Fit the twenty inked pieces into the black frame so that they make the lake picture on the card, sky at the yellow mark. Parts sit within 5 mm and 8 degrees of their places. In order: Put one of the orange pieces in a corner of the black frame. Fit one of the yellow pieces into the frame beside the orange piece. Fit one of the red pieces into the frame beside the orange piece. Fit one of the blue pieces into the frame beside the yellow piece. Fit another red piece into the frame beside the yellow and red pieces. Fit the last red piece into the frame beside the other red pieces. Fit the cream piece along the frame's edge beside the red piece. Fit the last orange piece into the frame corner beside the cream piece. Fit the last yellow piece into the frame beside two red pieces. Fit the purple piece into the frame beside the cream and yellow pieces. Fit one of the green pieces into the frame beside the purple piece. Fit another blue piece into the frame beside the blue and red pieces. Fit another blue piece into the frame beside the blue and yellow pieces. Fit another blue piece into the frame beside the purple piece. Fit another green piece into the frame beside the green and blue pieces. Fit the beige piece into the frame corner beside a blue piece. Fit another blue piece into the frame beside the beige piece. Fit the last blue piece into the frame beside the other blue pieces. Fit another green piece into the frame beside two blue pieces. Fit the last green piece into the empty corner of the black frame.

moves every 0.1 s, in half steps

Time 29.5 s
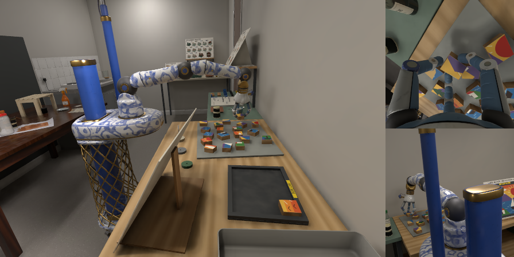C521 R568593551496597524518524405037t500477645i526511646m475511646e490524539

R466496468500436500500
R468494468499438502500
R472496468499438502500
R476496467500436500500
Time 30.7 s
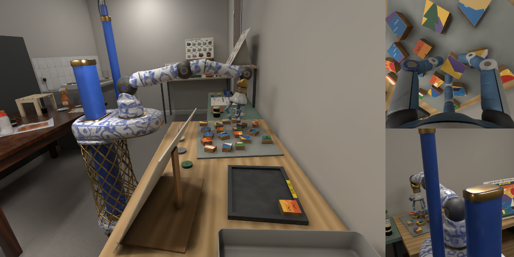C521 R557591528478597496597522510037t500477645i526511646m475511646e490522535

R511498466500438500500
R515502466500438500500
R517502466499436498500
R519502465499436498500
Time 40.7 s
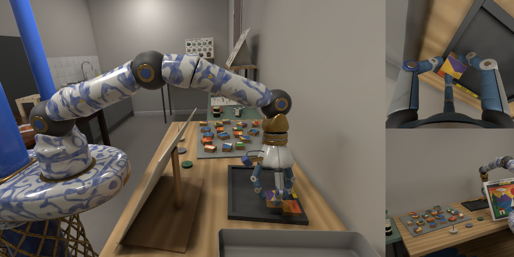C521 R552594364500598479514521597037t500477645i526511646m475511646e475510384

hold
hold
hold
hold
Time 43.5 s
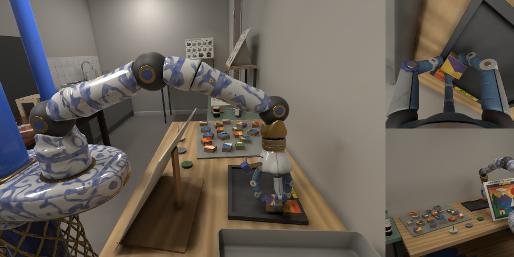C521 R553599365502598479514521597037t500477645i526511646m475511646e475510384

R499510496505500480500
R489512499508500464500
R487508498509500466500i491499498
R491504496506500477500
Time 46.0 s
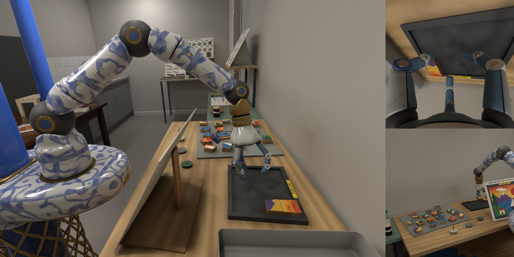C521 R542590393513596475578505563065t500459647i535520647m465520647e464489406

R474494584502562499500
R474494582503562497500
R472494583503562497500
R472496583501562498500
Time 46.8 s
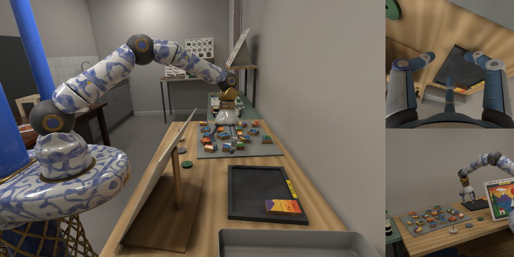C521 R529588432494597476596498472065t500459647i535520647m465520647e460496429

R474500582499562496500
R472500583499562496500
R472500583499562496500
R474500582496562495500
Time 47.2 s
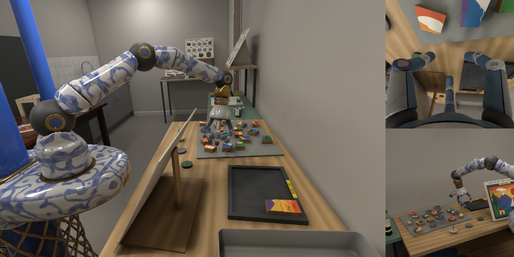C521 R523588451487597479572495431065t500459647i535520647m465520647e458502437

R474504582496562495500
R472504583499562496500
R473504581497562497500
R476506576497562497500
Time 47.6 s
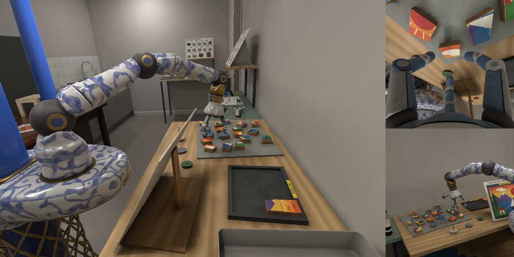C521 R517589469481597484532491406065t500459647i535521647m465520647e457509444

R478510569497562497500
R481510556495560497500
R486510544496550499500
R490512532498540501500
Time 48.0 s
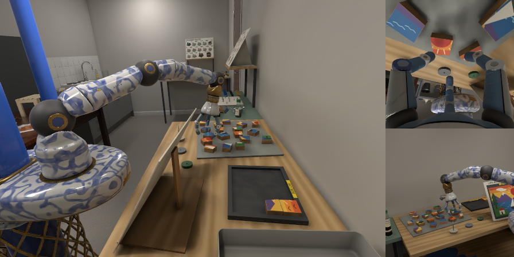C521 R512591481477597490491487401065t500459647i535521647m465520647e457516448

R495512518500526500500
R498508509500512500500
R499504502
R500502500502502499500
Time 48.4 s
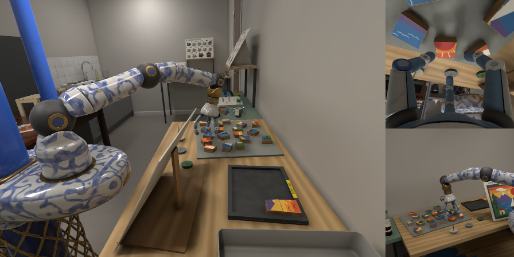C521 R512593483476597492482487403065t500459647i535521647m465520647e458519448

hold
hold
R491504505500498500500
R484510509
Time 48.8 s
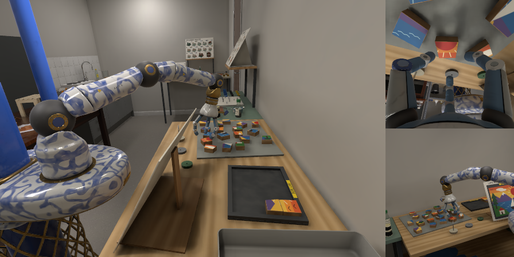C521 R511594484476597492482488402065t500459647i535521647m465520647e457517449

R488518508
R495524504
R500526500
R500524500t500503500i498498500m503499500
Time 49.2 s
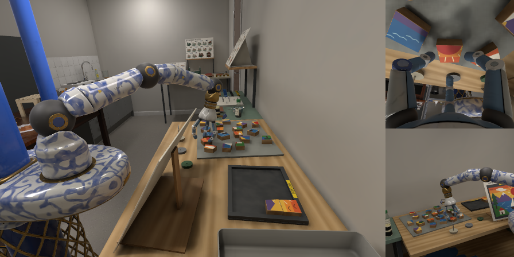C521 R510599485476597492482488402065t500459647i535520647m465520647e456519450

R500518500t500509500i493496500m504497500
R500512500t500505500i495497500m504497500
Rt500505500i496497500m504497500
Rt500504500i496497500m505498500
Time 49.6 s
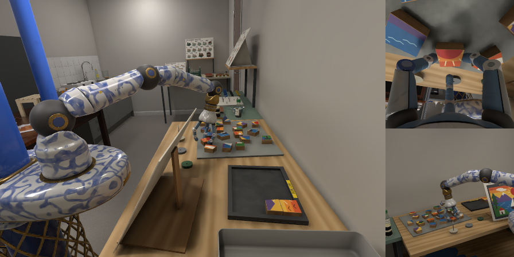C521 R510601485476597492482488402053t500466647i530518647m470517647e457520450

Rt500501500i499500500m502499500
Rt500504499i495497499m504498499
Rt500507498i491494497m507496498
hold
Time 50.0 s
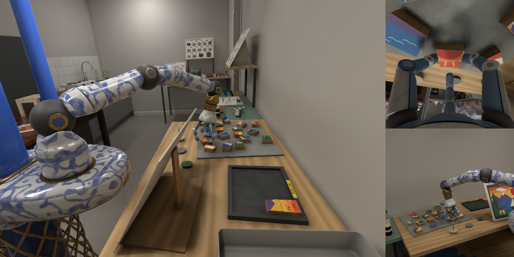C521 R510601485476597492482488402047t500468647i527518646m475514646e457520450

Rt500508498i491493497m506496498
Rt500508498i493492498
Ri494491497
R500492500i495491498m501500500
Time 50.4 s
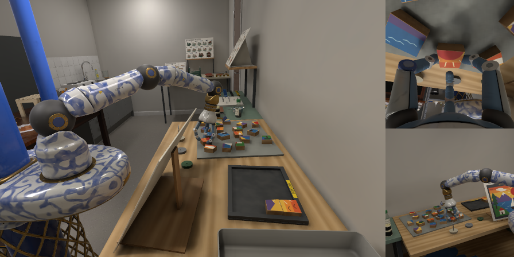C521 R510601485476597492482488402042t500468647i526519646m480511644e457520450

R499480498t500506498m499501500
R499470498i496491498
R503466495500498500500t500505499i497492498m498501501
R514470475500488500500i496492498
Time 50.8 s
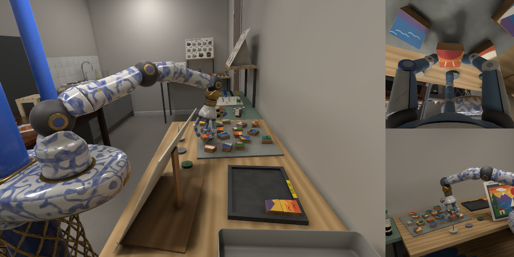C521 R510595484477597492484488402044t500468647i528518647m478512645e456517449

R526474453500476500500t500507498i494491497m500500501
R535478434500460500500m501500500
R542482421500448500500i494492498
R546486416501442502500t500506498i495492498m500500499
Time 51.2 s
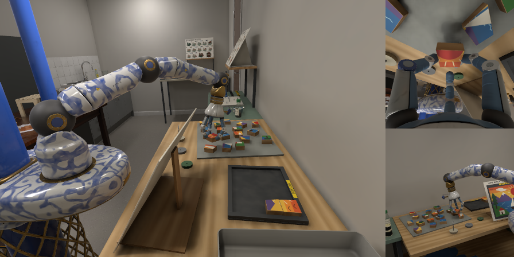C521 R519590468481597485517488402044t500468647i528517647m479513645e459513445

R547490411500438500500m499500500e512484478
R549492409500438500500i495493498e508480477
R547492409500438500500t500507498i494492497m501500500e509478473
R549494409500438500500t500508498i493491497m502499499
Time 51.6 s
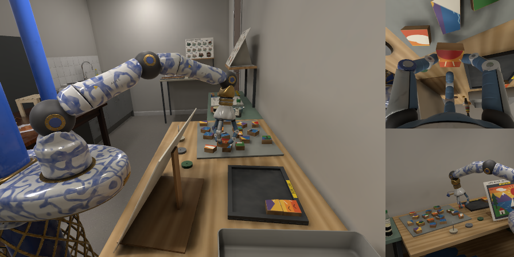C521 R530589448489597478560489421044t500468647i528517647m479513645e461509439

R547494411500438500500
R547496411500436500500
R549498409499436498500
R547498409501438498500
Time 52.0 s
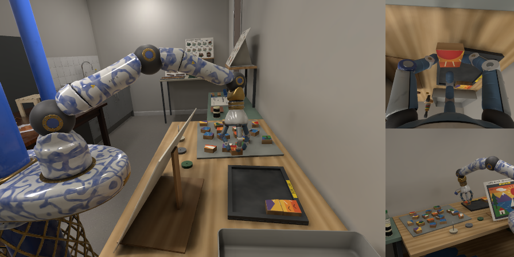C521 R541588427501597476590489458043t500468647i528517647m480512644e464504430

R547498409502438499500
R547500409500438500500
R549500409500438500500
R549502409500438500500
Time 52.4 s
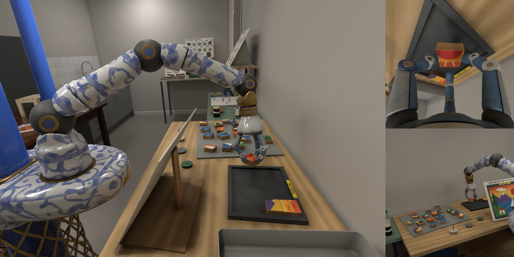C521 R552588407511597479599489504043t500468647i528517647m480512644e468501417

R549504409501438498500t500507498i494491497m499500500
R547506411501438498500
R544508414501438498500
R539510424502438499500
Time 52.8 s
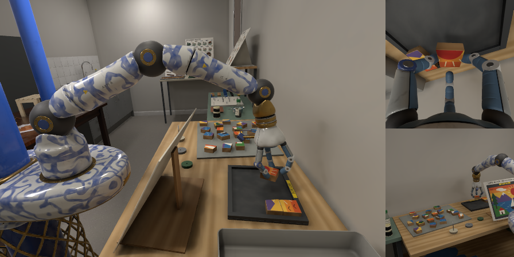C521 R563590387520597487586489549044t500468647i528517646m479512644e473503401

R534510436502438499500
R527510450501448498500t500508498i493490497m501500500
R519512463501460498500
R512512478499476498500
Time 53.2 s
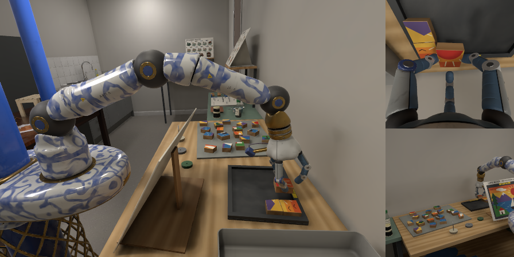C521 R568593377524597495563489577043t500468647i528517646m480512644e475509388

R505510488500488500500
R501504498
hold
R500500500499500498500
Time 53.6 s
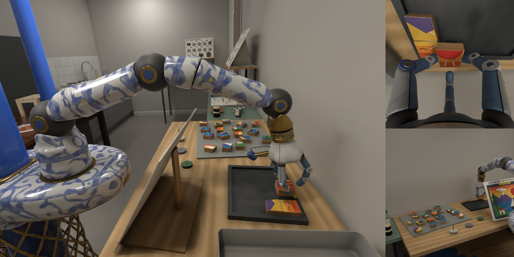C521 R569594377524597496560489579043t500468647i528517646m480512644e476511386

Rt500507498i494491498
Rm499501501
R500500500
R500504500501504498500
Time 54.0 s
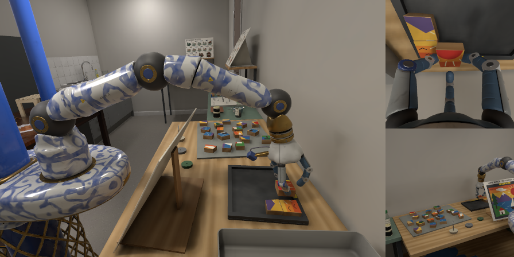C521 R569594377525597495561488579044t500468647i529517647m479512645e476510386

R501510502501506496500
R501516502i494492498
R500518500500502500500t500506499m499500500
R499512496500502500500
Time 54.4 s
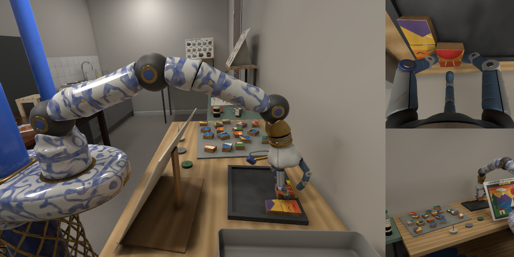C521 R569598377526596495563487577044t500468647i529517647m479512645e476511386

R500508494498500499500
R498508501482500497500t500505498i495493498m499501500
R498512507470500496500i496494498m498501500
R500510508472500496500
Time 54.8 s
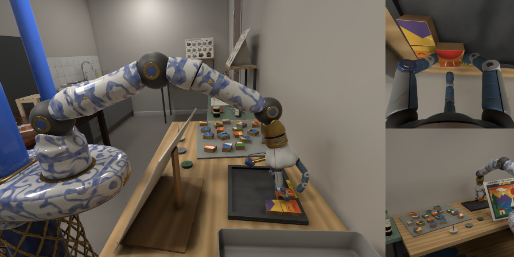C521 R569599377528594481562497578046t500468647i529517647m477513645e476510392

R502506506478500496500t500503499i497495499
R502504501t500501500i499498500m501500500
R504502499t500499500i500500501m501500500
R503502495t500499500i501500500m500501500
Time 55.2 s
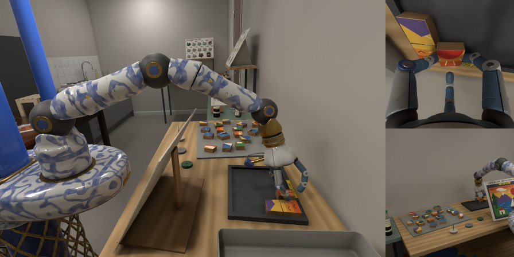C521 R569600377530592475563501578047t500467646i530519648m477513645e476511398

Rt500498500i501500499m498501500
Rt500496500i501500499m497501500
Rt500493501i504502500m493504501
Rt500493501i504501500m493504501
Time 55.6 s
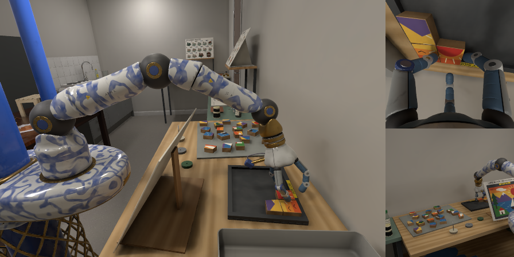C521 R570600377530592475563501578055t500464646i533520647m473516645e476511397

Rt500493501i503500500m494504502
R500500500i500499500m496502501
R500494500
R501484502t500497500m498501500
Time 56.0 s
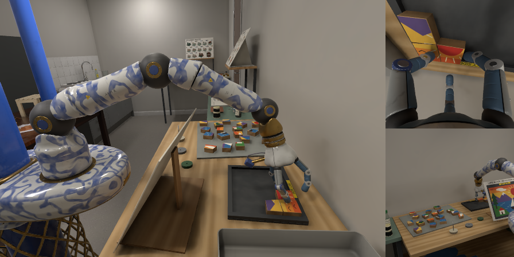C521 R570599377530592475563501578062t500459647i534520647m468518647e476511397

R496472509t500501500
R490466524500502500500i501501500m498501500
R482470547501506502500m498501500
R472478568503514503500
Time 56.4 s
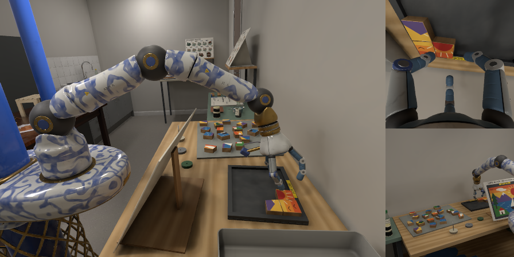C521 R567593384528592474565501576064t500460647i534520647m466519647e474506401

R463482588506522505500
R457484602506528505500
R455488611508532506500
R455490617510534505500
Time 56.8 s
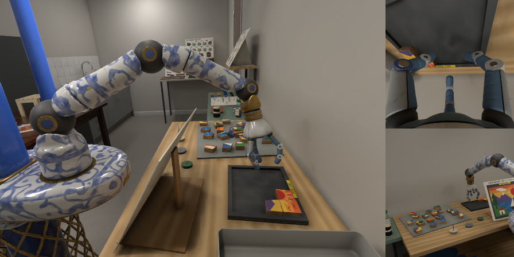C521 R557590407520595475580499560064t500460647i535520647m465520647e470502413

R454492615510534505500
R452494616510534505500
R451496618511534503500e481506557
R453496618511534503500
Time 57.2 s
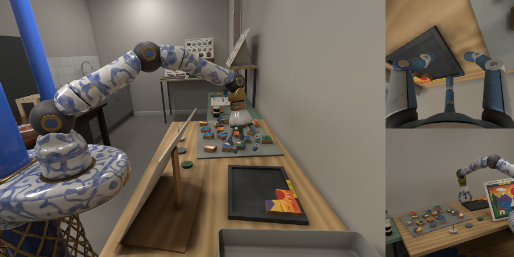C521 R546589434512597478593497537064t500460647i535520647m465520647e465502426

R452496616511534503500
R452500614511532501500
R452500614511532501500
R452502616511534501500
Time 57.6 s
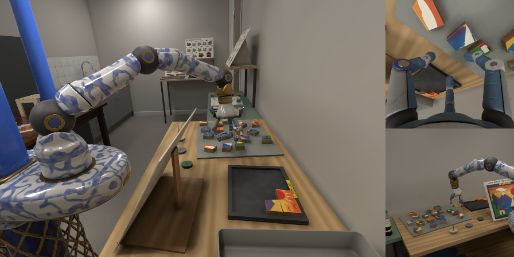C521 R535588460506599484599496511064t500460647i535520647m465520647e461504436

R452504616510534499500
R452504614512532497500
R453506611512532497500
R456508606512534497500
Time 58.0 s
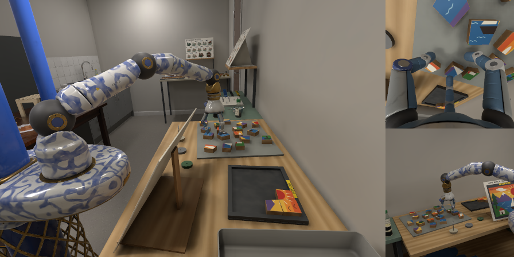C521 R524590486505599491599494485064t500460647i535520647m465520647e456509446

R462510592511534495500
R468510578509532495500
R474512562509528495500
R480514545507520496500
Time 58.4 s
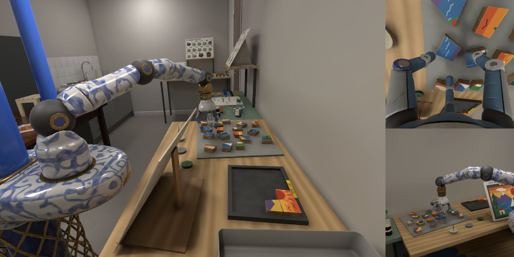C521 R517592502507600496592492463064t500460647i535520647m465520647e452515453

R489512526504512499500
R496510514504506499500
R499506504
hold
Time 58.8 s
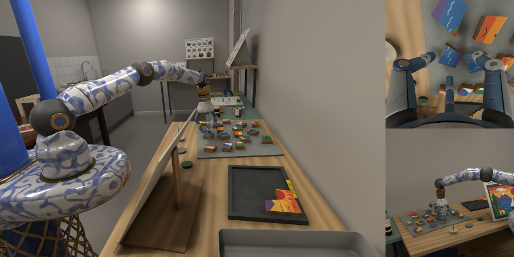C521 R516594505508600498591492459064t500460647i535520647m465520647e451517455

R500498500500500500500
hold
R500500500
R500502500
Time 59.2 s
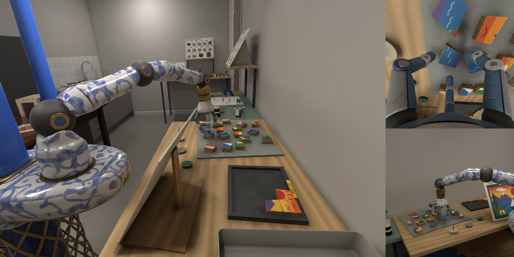C521 R516594505508600497591492459064t500460647i535520647m465520647e451517455

R500512500
R500522500500502500500
R500530500
R499530498t500503500i497498500m502499500
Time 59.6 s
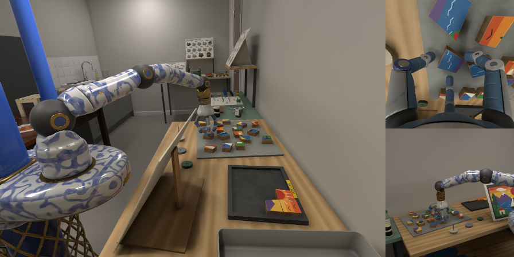C521 R516600505507600497590492458064t500460647i535520647m465520647e451520455

R499524498t500509500i492495500m507496500
R500516500t500512500i489494500m510494500
Rt500503499i497498499m503498499
Rt500505498i493496497m507496498
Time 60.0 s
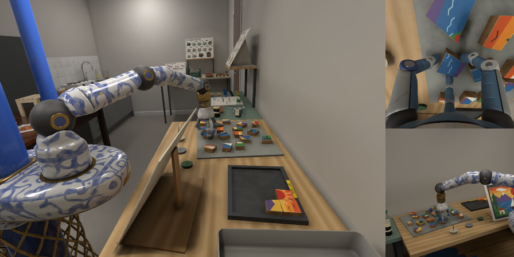C521 R516603505507600497590492458049t500469646i529516647m470516647e452521455

Rt500504498i491495496m509496497
Rt500506498
Rt500504499m509497498
Ri491497498
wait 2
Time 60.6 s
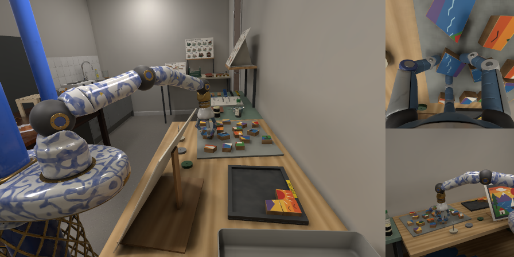C521 R516603505507600497590492458045t500472645i528514646m471515646e452521455

R500490500
R499480498
R501470496
R504464491
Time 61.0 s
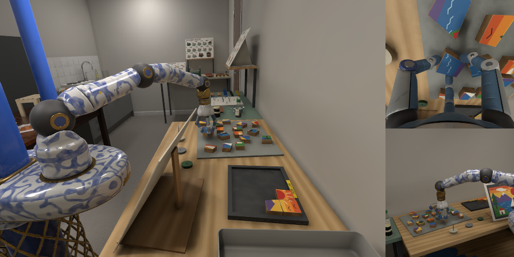C521 R517598504508600497590492458045t500472645i528514646m471515646e451519455

R506468465
R509474437500498500500
R513478415498496501500
R517484399498496501500
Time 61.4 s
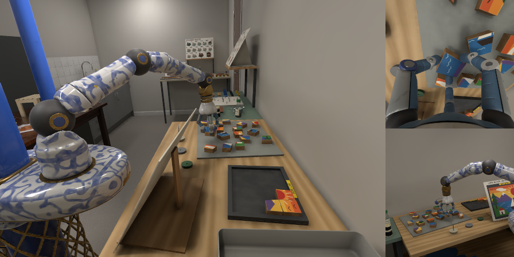C521 R519593489508600497591492459045t500472645i528514646m471515646e450506450

R518486391498496501500i491498497e500442458
R518488389498496501500t500503499e502450458
R520490388501496502500e508458454
R521492386499496502500e511464451
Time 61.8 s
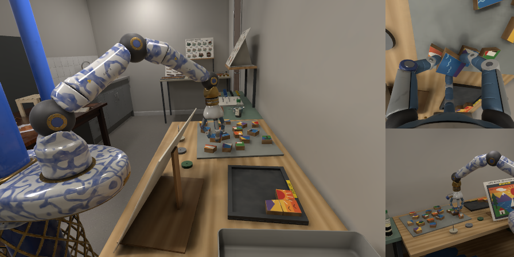C521 R524590464508600498592492462045t500472645i527514646m471515646e451494440

R521494386498496501500
R519494386498496501500
R519496386498496501500
R521498386
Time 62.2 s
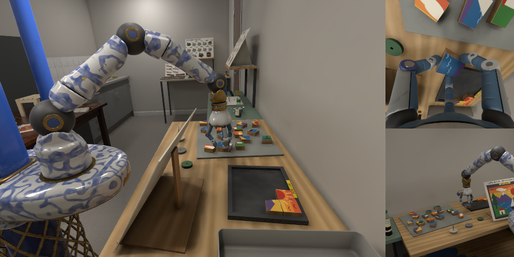C521 R528590438508600497593492465045t500472645i527514646m471515646e454488428

R522498388500496500500
R520498388
R520500388498496501500
R521502386498496501500
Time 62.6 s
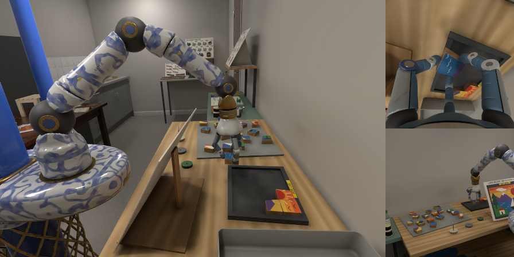C521 R533590413507600497594492468045t500472645i527514646m471515646e458486415

R521502386
R519504386500496500500
R520506390m510498498
R520508396500496500500
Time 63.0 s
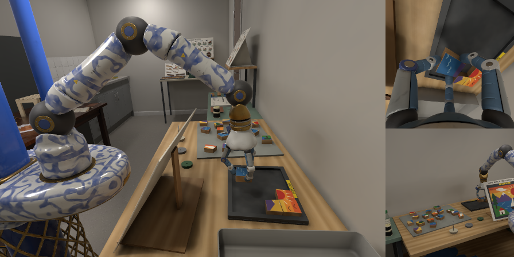C521 R537591388507600497595492471045t500472645i527514646m471515646e463488402

R517510408498496501500m510497497
R513510421498496499500t500502500
R509512439
R508512454500498500500
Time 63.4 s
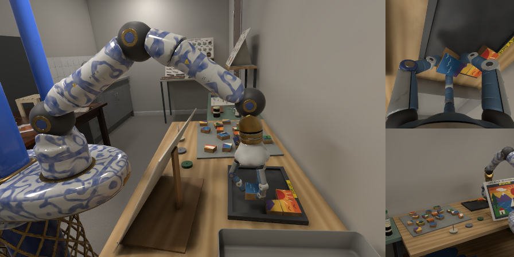C521 R540594372507600496596492473045t500472646i528514646m472515646e467492393

R504512472m509498497
R504510486t500503499
R501506496499500498500
hold
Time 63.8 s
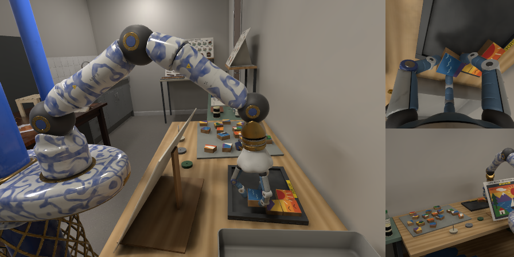C521 R541595369507600497596492474045t500472646i528514646m472515646e468494390

Ri490498498
hold
hold
R499506502501502502500
